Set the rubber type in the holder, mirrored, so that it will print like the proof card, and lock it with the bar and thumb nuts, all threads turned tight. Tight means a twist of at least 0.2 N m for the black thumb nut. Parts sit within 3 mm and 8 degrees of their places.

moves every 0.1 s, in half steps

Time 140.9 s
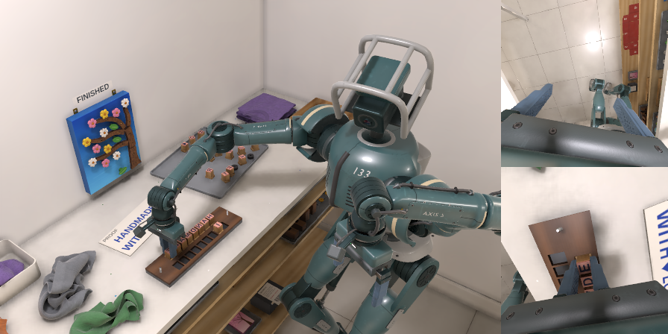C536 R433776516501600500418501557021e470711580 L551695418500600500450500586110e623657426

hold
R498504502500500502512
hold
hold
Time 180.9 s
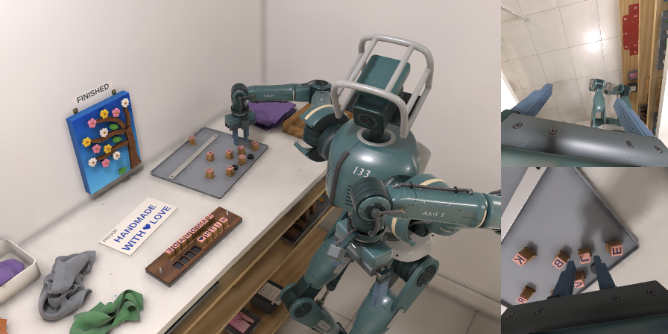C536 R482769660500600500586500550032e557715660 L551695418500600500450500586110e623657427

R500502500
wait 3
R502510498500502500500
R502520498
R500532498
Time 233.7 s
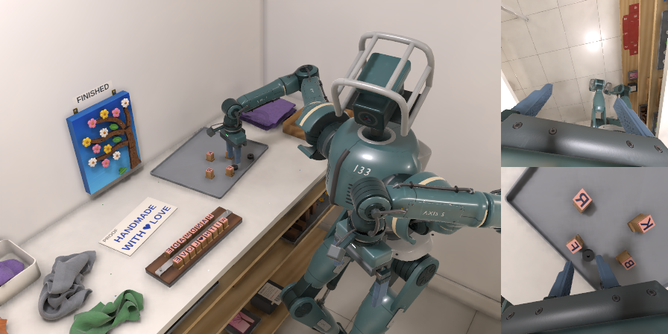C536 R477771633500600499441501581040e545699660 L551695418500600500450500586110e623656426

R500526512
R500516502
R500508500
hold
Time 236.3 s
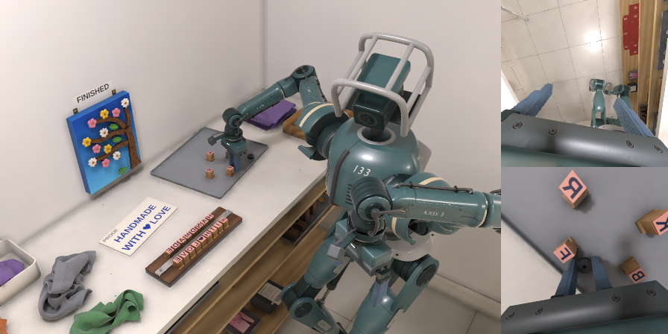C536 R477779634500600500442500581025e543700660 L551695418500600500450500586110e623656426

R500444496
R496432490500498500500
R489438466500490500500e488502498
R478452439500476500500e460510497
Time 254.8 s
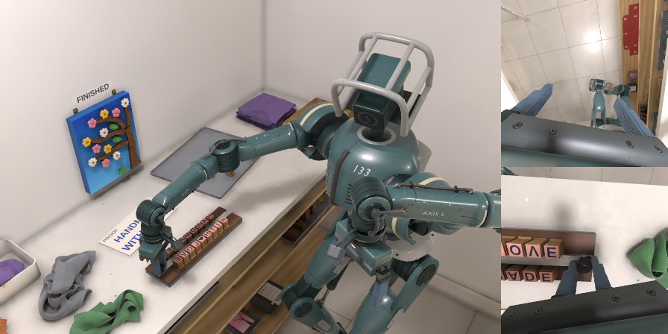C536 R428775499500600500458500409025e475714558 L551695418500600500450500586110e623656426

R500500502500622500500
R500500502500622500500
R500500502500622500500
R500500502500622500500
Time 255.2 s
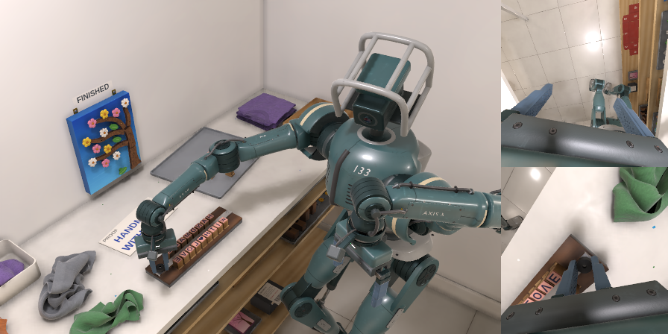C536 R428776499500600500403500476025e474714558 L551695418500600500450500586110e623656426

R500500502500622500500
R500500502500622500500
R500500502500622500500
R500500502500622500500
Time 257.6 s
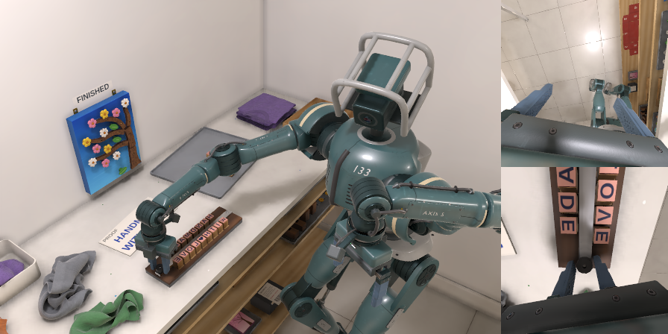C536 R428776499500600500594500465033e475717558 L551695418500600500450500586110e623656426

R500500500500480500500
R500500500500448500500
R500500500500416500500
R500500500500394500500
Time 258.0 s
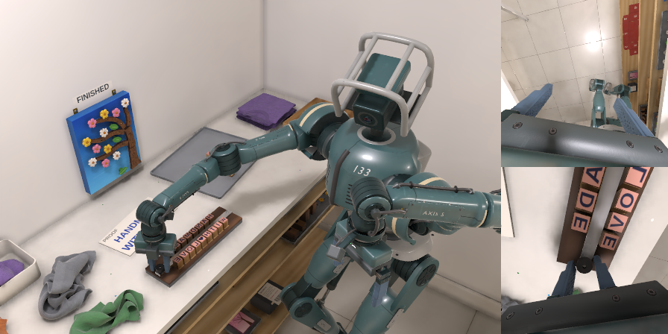C536 R428776499500600500599500490033e475717558 L551695418500600500450500586110e623656426

R500500500500384500500
R500500500500380500500
R500500500500378500500
R500500500500378500500
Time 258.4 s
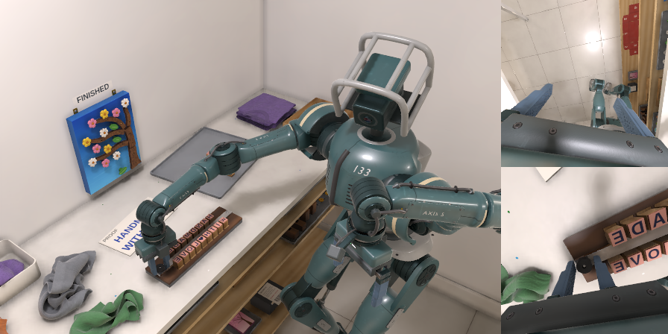C536 R428776499500600500566500575033e475716558 L551695418500600500450500586110e623656426

R500500500500378500500
R500500500500378500500
R500500500500378500500
R500500500500380500500
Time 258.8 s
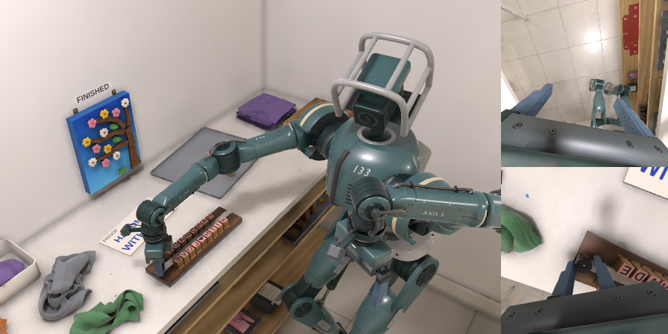C536 R428776499500600500483500599033e475715558 L551695418500600500450500586110e623656426

R500500500500378500500
R500500500500378500500
R500500500500378500500
R500500500500378500500
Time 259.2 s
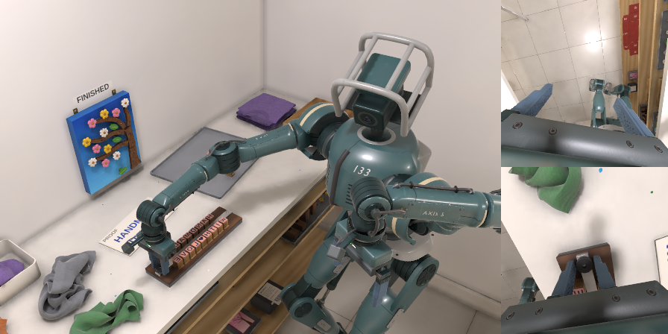C536 R428776499500600500413500549033e475715558 L551695418500600500450500586110e623656426

R500500500500378500500
R500500500500378500500
R498500500500380500500
R498500500500378500500
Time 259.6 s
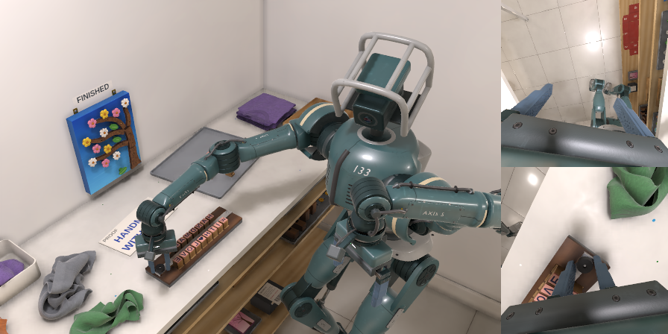C536 R428776499500600500403500474033e475715558 L551695418500600500450500586110e623656426

R500500500500378500500
R502500500500378500500
R500500500500380500500
R500500500500378500500
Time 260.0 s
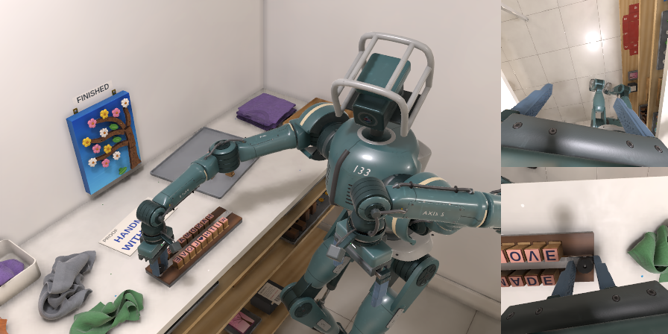C536 R428776499500600500469500405033e474714559 L551695418500600500450500586110e623656426

R500500500500386500500
R500500500500400500500
R500500500500430500481
R500500500500466500500
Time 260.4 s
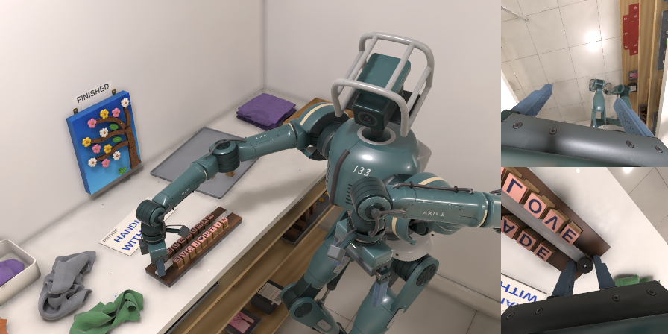C536 R428776499500600500538500408033e474714559 L551695418500600500450500586110e623656426

hold
hold
hold
hold
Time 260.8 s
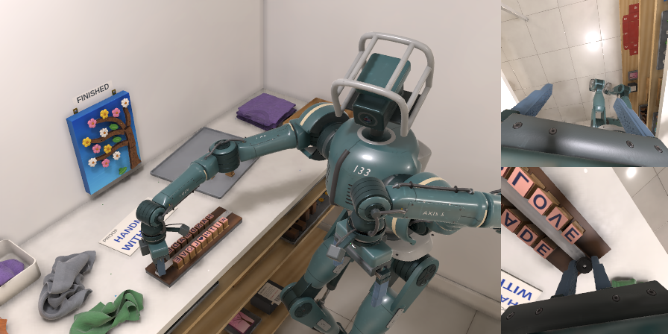C536 R428776499500600500542499409025e474714558 L551695418500600500450500586110e623656426

hold
hold
R500500500500518500500
R500500500500552500500
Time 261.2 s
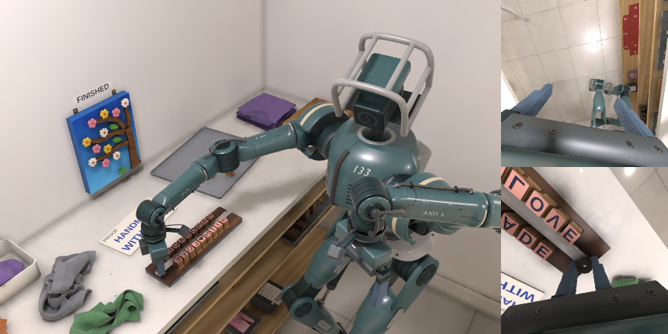C536 R428776499500600500533499406025e474714558 L551695418500600500450500586110e623656426

R500500500500584500500
R500500500500606500500
R500500500500618500500
R500500502500620500500
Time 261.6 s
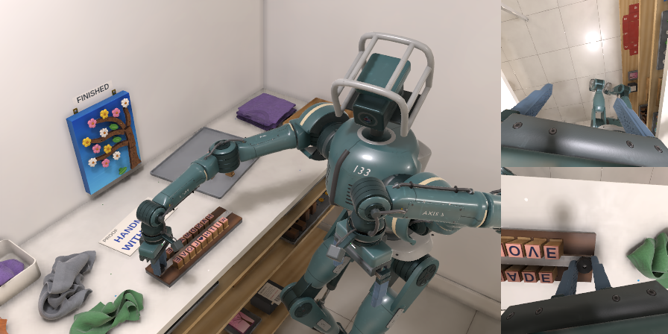C536 R428776499500600500457500410025e474714559 L551695418500600500450500586110e623656426

R500500502500622500500
R500500502500622500500
R500500502500622500500
R500500502500622500500
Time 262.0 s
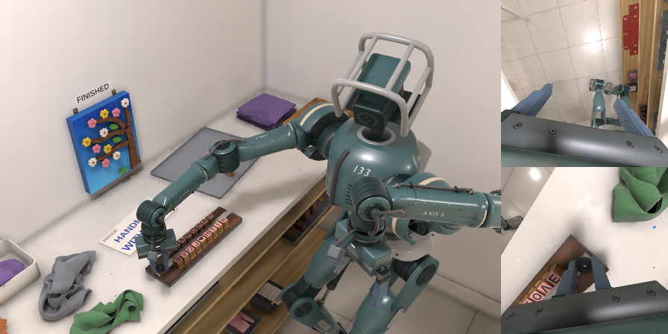C536 R428776499500600500403500476025e475714559 L551695418500600500450500586110e623656426

R500500502500622500500
R500500502500622498500
R500500502500622498500
R500500502500622500500
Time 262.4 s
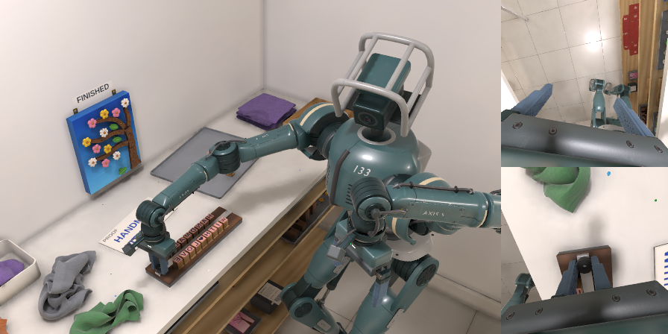C536 R428776499500600500414500551025e475715558 L551695418500600500450500586110e623656426

R500500502500622500500
R500500502500622500500
R500500502500620500500
R500500502500620500500
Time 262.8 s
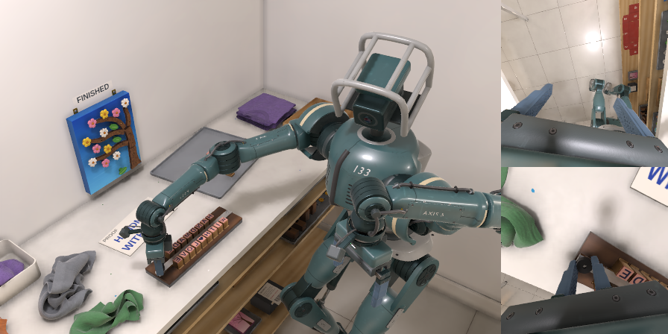C536 R428776499500600500496500600025e475715558 L551695418500600500450500586110e623656426

R500500500500622500500
R500500500498622500500
R500500500498622500500
R500500500500622500500
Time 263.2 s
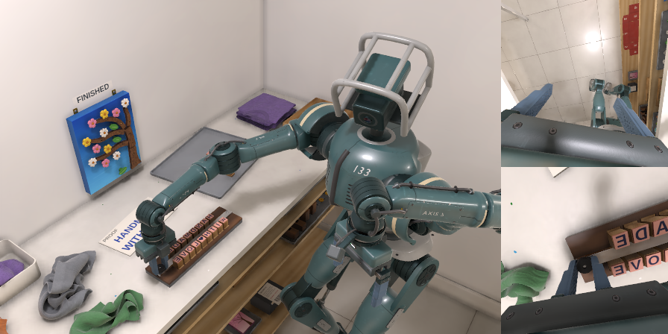C536 R428776499500600500575500566025e475715558 L551695418500600500450500586110e623656426

R500500500500622500500
R500500500500622500500
R500500500500614500500
R500500500500600500500
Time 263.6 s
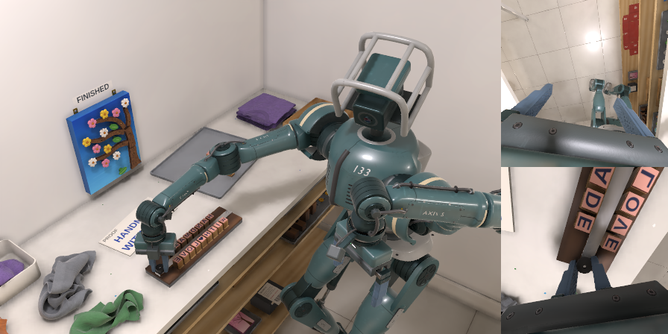C536 R428776499500600500599500488025e475716558 L551695418500600500450500586110e623656426

R500500500500572500500
R500500500500534500500
hold
hold
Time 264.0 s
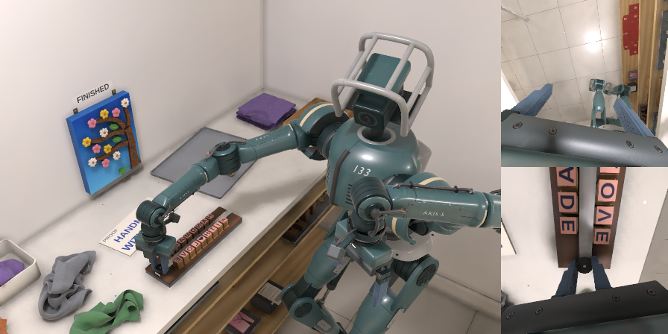C536 R428776499500600500594500465025e475716558 L551695418500600500450500586110e623656426

R500500500500500500510
R500500500500500500508
hold
hold
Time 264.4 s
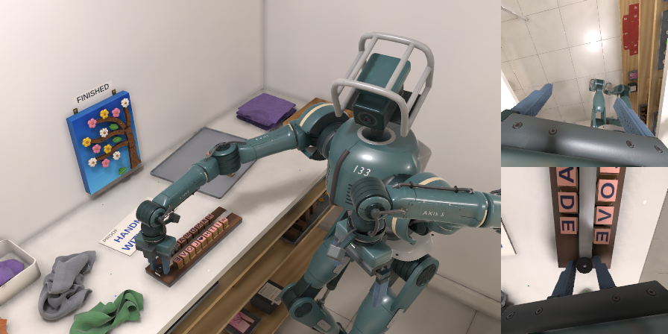C536 R428776499500600500594500465033e475716558 L551695418500600500450500586110e623656426

R500500500500494500500
R500500500500468500500
R500500500500436500500
R500500500500410500500
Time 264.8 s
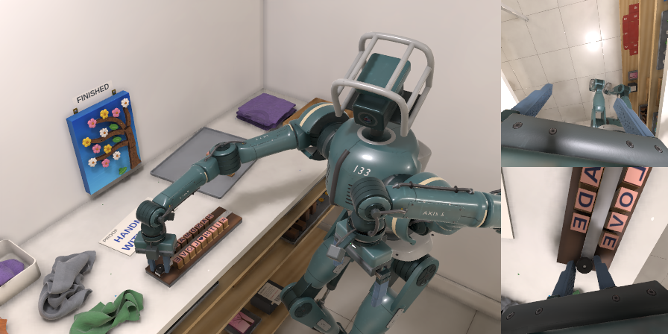C536 R428776499500600500600500496033e475716558 L551695418500600500450500586110e623656426

R500500500500396500500
R500500500500388500500
R500500500500386500500
R500500500500386500500
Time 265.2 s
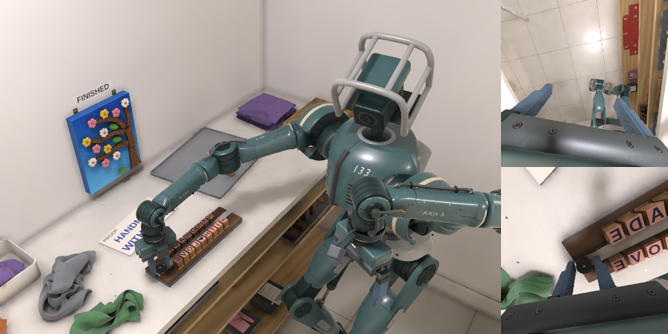C536 R428776499500600500572500570033e475716558 L551695418500600500450500586110e623656426

R500500500500388500500
R500500500500388500500
R500500500500386500500
R500500500500386500500
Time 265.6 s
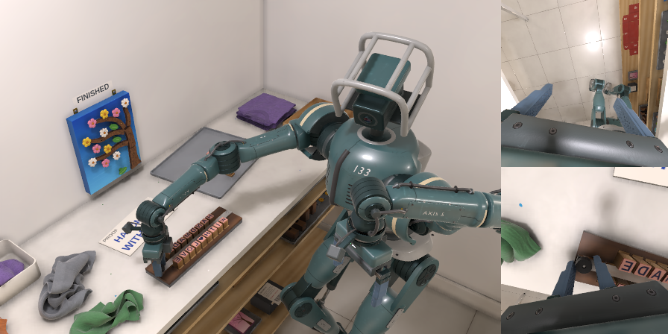C536 R428776499500600500497500600033e475715558 L551695418500600500450500586110e623656426

R500500500500386500500
R500500500500386500500
R500500500500388500500
R500500500500388500500
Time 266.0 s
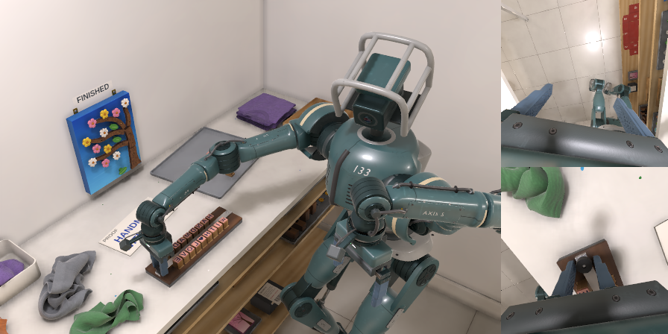C536 R428776499500600500425500566033e475715558 L551695418500600500450500586110e623656426

R500500500500388500500
R500500500500386500500
R500500500500386500500
R500500500500388500500
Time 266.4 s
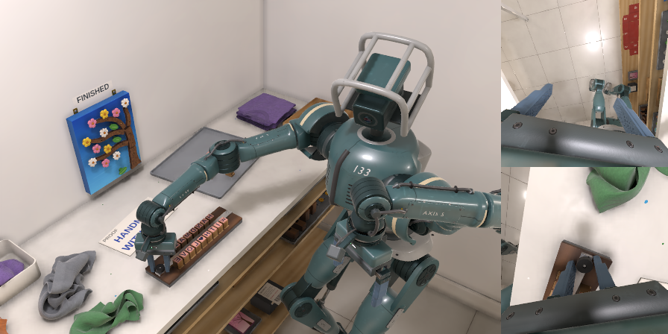C536 R428776499500600500400500499033e475714558 L551695418500600500450500586110e623656426

R500500500500388500500
R500500500500388500500
R500500500500388500500
R500500500500400500500
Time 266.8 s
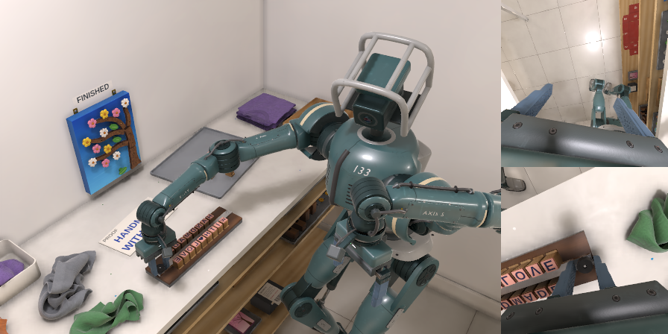C536 R428776499500600500439500421033e475714558 L551695418500600500450500586110e623656426

R500500500500418500481
R500500500500452500500
R500500500500482500500
hold
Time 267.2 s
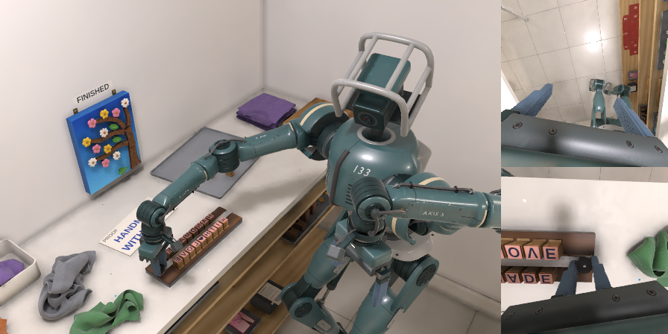C536 R428776499500600500465500406025e474714559 L551695418500600500450500586110e623656426

R500500500500506500500
R500500500500532500500
R500500500500566500500
R500500500500592500500
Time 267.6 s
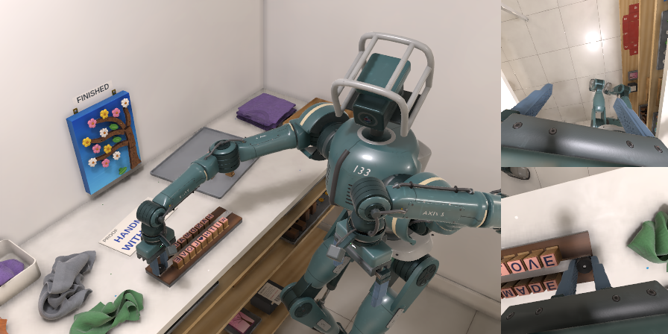C536 R428776499500600500437500422025e474714558 L551695418500600500450500586110e623656426

R500500500500608500500
R500500500500614500500
R500500502500616500500
R500500502500616500500
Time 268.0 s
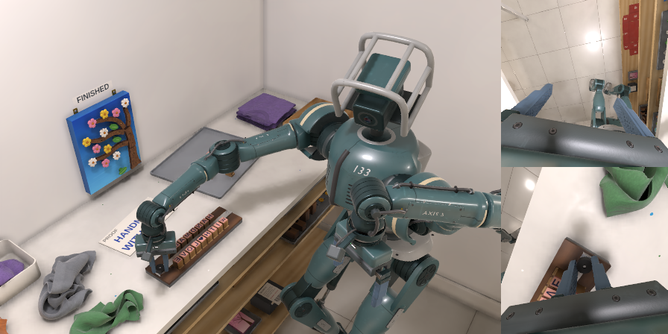C536 R428776499500600500400500493025e475714558 L551695418500600500450500586110e623656426

R500500500498616500500
R500500500498616500500
R500500500500616500500
R500500502500616498500
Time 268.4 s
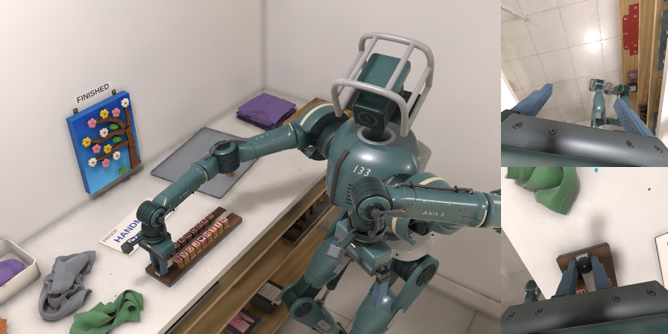C536 R428776499500600500429500570025e475715558 L551695418500600500450500586110e623656426

R500500502500616500500
R500500502500616500500
R500500500500614500500e502510500
R500500500500602500500
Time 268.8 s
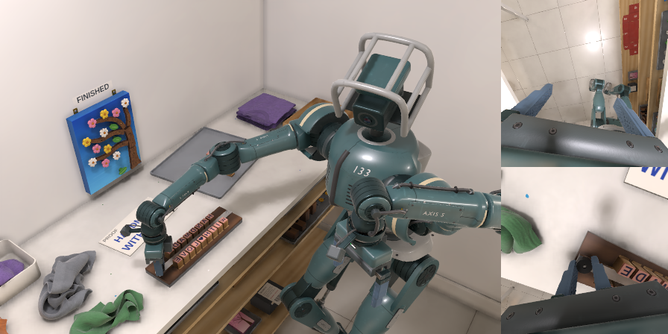C536 R428776499500600500504500600025e475715558 L551695418500600500450500586110e623656426

R500500500498586500500
R500500500498570500500
R500500500500560500500
R500500500500556500500
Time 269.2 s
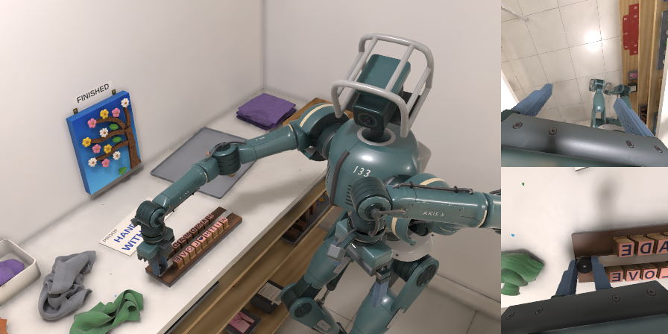C536 R428776499500600500551500586025e475716558 L551695418500600500450500586110e623656427

R500500500500554500500
R500500500500554500500
R500500500500554500500
R500500500500556500500
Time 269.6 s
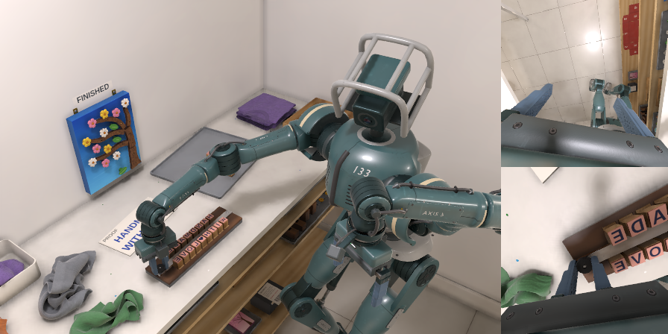C536 R428776499500600500579500561025e475716558 L551695418500600500450500586110e623656427

R500500500500554500500
R500500500500534500500
R500500500500514500500
hold
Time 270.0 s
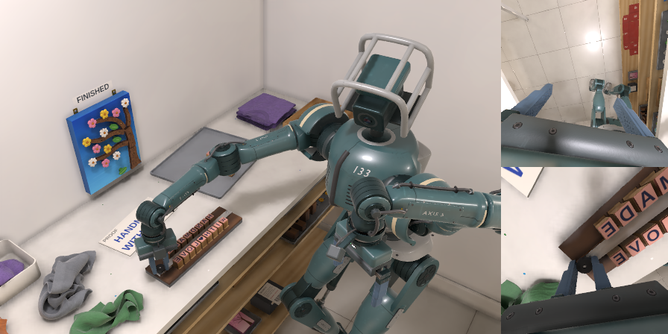C536 R428776499500600500590500544025e475717558 L551695418500600500450500586110e623656427

hold
R500500500500502500510
hold
hold
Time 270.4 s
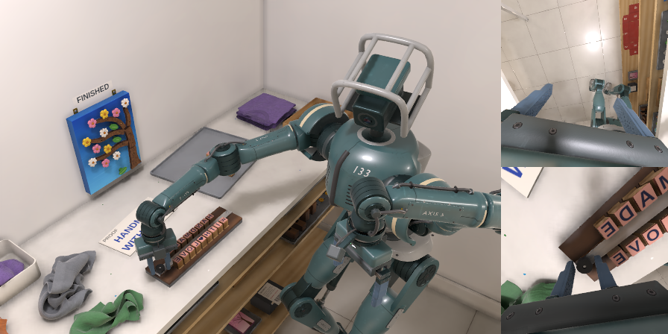C536 R428776499500600500590500544035e475717558 L551695418500600500450500586110e623656426

hold
R500490500
R500474500
R504458508500500500504
R509450520
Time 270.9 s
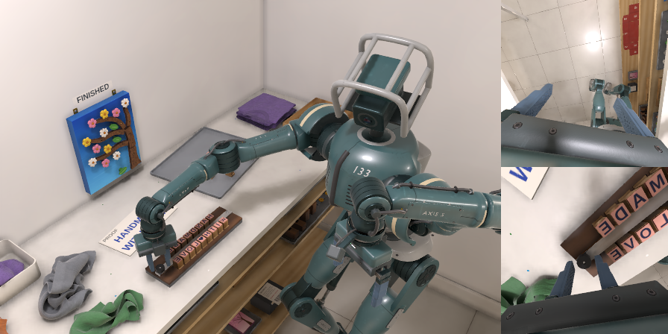C536 R429771500500600500590500544039e474714560 L551695418500600500450500586110e623656427

R518454545500498500500
R529464575500496500500
R539478601500492500500
R548490616500488498500
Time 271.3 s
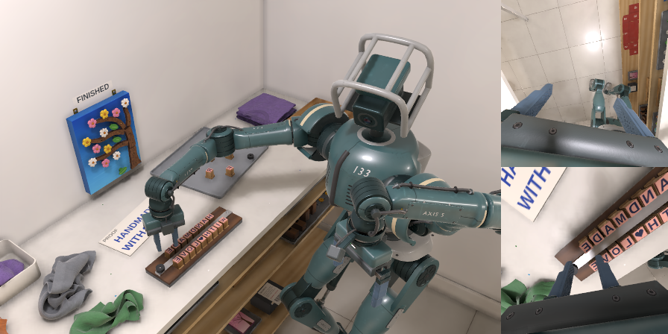C536 R434763514499600500589501546039e470713580 L551695418500600500450500586110e623656426

R552498622500486498500
R552504624500486498500
R550504622500486498500
R550504622500484498500
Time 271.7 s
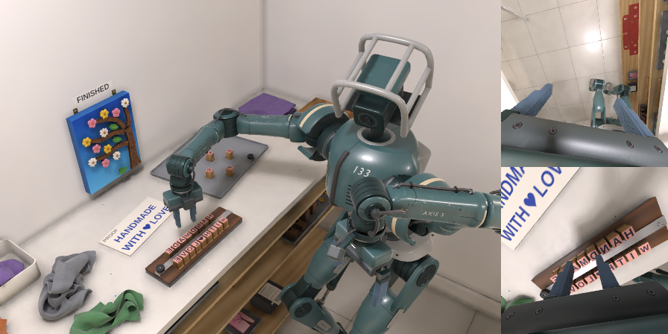C536 R445763540499600500583501555039e475713609 L551695418500600501450500586110e623656426

R550504622500484498500
R552504624502484498500
R552504624502486500500
R550504622500486500500
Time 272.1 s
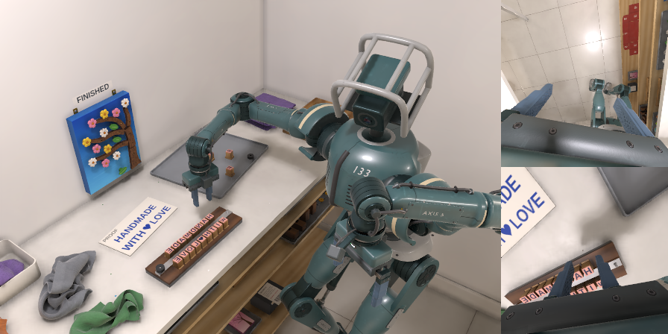C536 R456764565499600500577501564039e489711633 L551695418500600501450500586110e623656426

R550504624500484498500
R550504624502484498500
R550502622502486498500
R552502622500486498500
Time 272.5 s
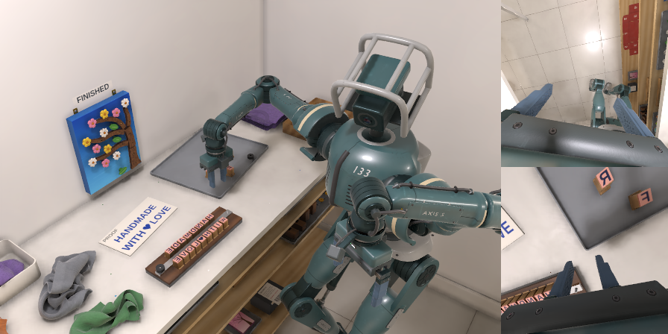C536 R466765592500600500569500572039e512704652 L551695418500600501450500586110e623656426

R550502622500486500500
R550502622500486500500e625462534
R550502620502484500500e621470522
R550504622502484500500e614474510
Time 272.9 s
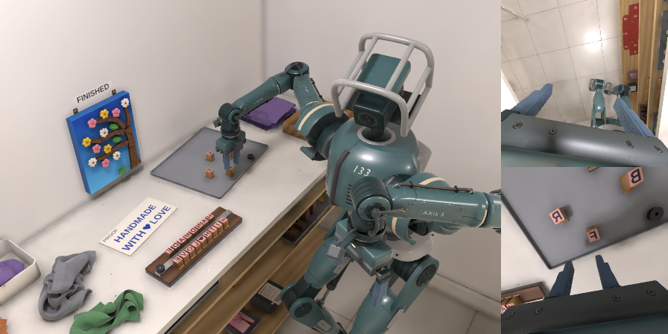C536 R477765617500600499561501579039e538695659 L551694418500600500450500586110e623656426

R550506624502486500500e606478500
R550508622500486500500e598484495
R546516613500488500500e574492492
R541528599500492498500e550496492
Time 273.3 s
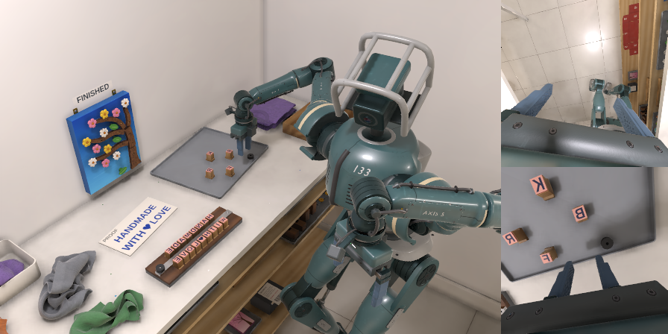C536 R488767643500600499553501585039e559692659 L551695418500600500450500586110e623656426

R528536569e528506497
R515534536502498500500e512508500
R504526514e498502500
R502516504e496500500
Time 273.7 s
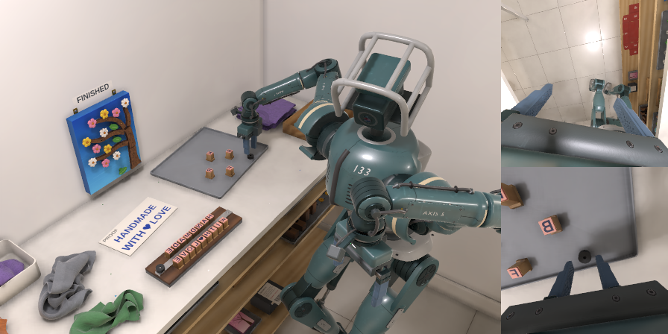C536 R492774652500600500552500586039e562693658 L551695418500600500450500586110e623656426

hold
R500502500
hold
hold
hold
